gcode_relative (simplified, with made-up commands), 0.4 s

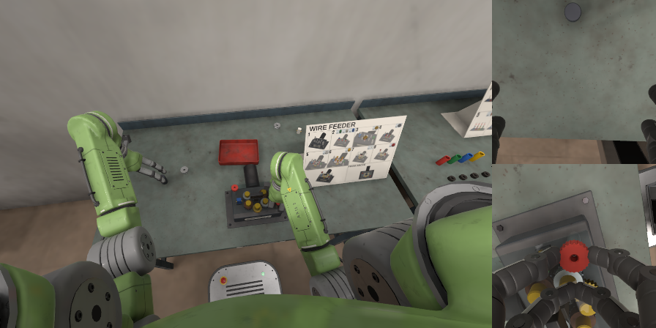R 353 -159 126, -1 0 -100, -96 28 1, 19, tips 19 -17 146, 18 18 146, -18 5 145, -18 -4 146. L 468 310 224, 0 0 -100, 0 -100 0, 126, tips 18 74 147, 18 -74 147, -18 -74 147, -18 74 147. Base. Head -8 58. Camera 100 -11 830, 52 -7 -85, -14 -99 0

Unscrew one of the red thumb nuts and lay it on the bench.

T1 G91 G1 X-10.4 Y-0.4 Z1.0 A-0.2 B-0.2 C31.6 S4.1
